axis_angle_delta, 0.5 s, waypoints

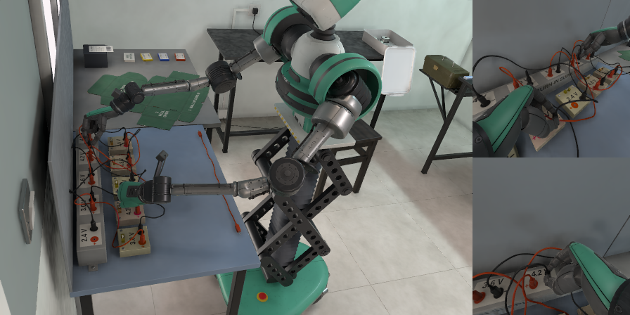R 714 -140 108, 30 52 -80, 87 -49 1, 1, tips 15 34 124, 16 58 125, 7 44 66, -10 42 59, -21 41 53. L 589 112 69, -20 -56 -80, -94 33 1, 2, tips 15 -34 124, 16 -57 126, 7 -44 66, -10 -42 58, -22 -41 53. Base. Camera 677 1140 972, -29 -76 -58, -95 28 12

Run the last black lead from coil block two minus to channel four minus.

right position: 0.0 0.0 0.0; gripper: 0.0; thumb: 0.0 0.5 -0.1; index: 0.0 -0.5 -0.2; middle: 0.0 0.0 0.0; ring: 0.0 0.0 0.0; little: 0.0 0.0 0.0
left position: 0.7 -0.8 0.0; gripper: 0.0; thumb: 0.1 -0.4 -0.1; index: 0.1 0.5 -0.1; middle: 0.0 0.0 0.0; ring: 0.0 0.0 0.0; little: 0.1 0.0 0.0
base: 0.0 0.0 0.0
